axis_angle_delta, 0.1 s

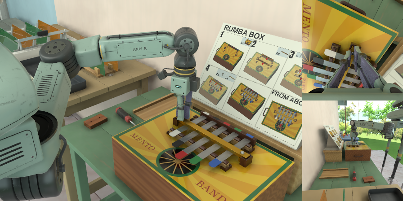R 726 55 205, 0 0 -100, 93 37 0, 8. Base. Camera 105 -510 737, 57 66 -50, 75 -66 0

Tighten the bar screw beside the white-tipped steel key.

position: 0.0 0.1 0.1; rotation: 0.00 0.00 -1.00 30.3; gripper: 0.0
base: 0.0 0.0 0.0
